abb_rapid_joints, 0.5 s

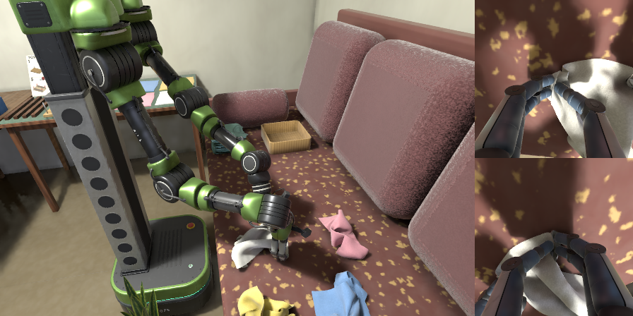R joints 39 17 84 39 -102 90, 501 -482 717, 1 -5 -100, -52 -85 4, 1, tips 0 -9 145, 12 10 147, -12 9 146. L joints -54 53 24 23 -45 126, 488 -359 719, 15 7 -99, -5 -100 -8, 1, tips 0 9 146, 12 -8 148, -12 -10 147. Torso joints 519. Base. Camera 322 -1043 1454, 9 83 -55, 99 -14 -5
T_ROB_R: MoveAbsJ [39.2,17.1,84.3,38.7,-101.9,89.7], vmax, fine, tool0;
T_ROB_R: g_MoveTo 1.2;
T_ROB_R: Set_thumb [0.0,-9.0,144.7];
T_ROB_R: Set_index [11.5,9.8,146.6];
T_ROB_R: Set_middle [-11.5,8.9,146.5];
T_ROB_L: MoveAbsJ [-54.2,52.5,23.7,22.7,-45.1,126.4], vmax, fine, tool0;
T_ROB_L: g_MoveTo 0.9;
T_ROB_L: Set_thumb [0.0,9.1,145.7];
T_ROB_L: Set_index [11.5,-7.8,147.5];
T_ROB_L: Set_middle [-11.5,-10.0,147.0];
Set_torso [518.6];
Set_base [0.0,0.0,0.0];

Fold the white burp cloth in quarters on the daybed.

T_ROB_R: MoveAbsJ [39.0,17.2,85.5,38.9,-102.9,90.7], vmax, fine, tool0;
T_ROB_R: g_MoveTo 0.0;
T_ROB_R: Set_thumb [0.0,-6.9,145.1];
T_ROB_R: Set_index [11.5,0.7,146.9];
T_ROB_R: Set_middle [-11.5,7.6,146.9];
T_ROB_L: MoveAbsJ [-54.3,51.1,27.7,21.7,-47.4,127.9], vmax, fine, tool0;
T_ROB_L: g_MoveTo 0.0;
T_ROB_L: Set_thumb [0.0,-15.8,132.2];
T_ROB_L: Set_index [11.5,14.5,136.8];
T_ROB_L: Set_middle [-11.5,11.0,137.3];
Set_base [0.1,0.0,0.0];
